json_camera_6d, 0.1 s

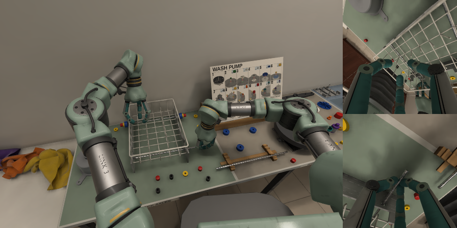R 154 158 791, 0 73 69, 21 67 -71, 3, tips 0 -13 147, 4 5 146, -7 5 144. L -142 21 705, 4 92 40, -4 -40 92, 40, tips 0 28 147, 24 -14 147, -24 -14 147. Base. Camera 1571, -2 -72 -69
{"right": {"position": [0.154, 0.158, 0.791], "rotation": [0.977, -0.145, 0.156, 0.213, 0.670, -0.711], "gripper": 0.003, "thumb": [0.000, -0.013, 0.147], "index": [0.004, 0.005, 0.146], "middle": [-0.007, 0.005, 0.144]}, "left": {"position": [-0.142, 0.021, 0.705], "rotation": [-0.998, 0.054, -0.021, -0.040, -0.397, 0.917], "gripper": 0.040, "thumb": [0.000, 0.028, 0.147], "index": [0.024, -0.014, 0.147], "middle": [-0.024, -0.014, 0.147]}, "base": [0.000, 0.000, 0.000]}

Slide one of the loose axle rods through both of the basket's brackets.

{"right": {"position": [0.149, 0.159, 0.791], "rotation": [0.977, -0.145, 0.158, 0.215, 0.670, -0.711], "gripper": 0.000, "thumb": [0.000, 0.001, 0.140], "index": [-0.009, -0.005, 0.136], "middle": [0.004, -0.002, 0.136]}, "left": {"position": [-0.142, 0.021, 0.705], "rotation": [-0.998, 0.053, -0.021, -0.041, -0.397, 0.917], "gripper": 0.041, "thumb": [0.000, 0.028, 0.147], "index": [0.024, -0.014, 0.147], "middle": [-0.024, -0.014, 0.147]}, "base": [0.000, 0.000, 0.000]}
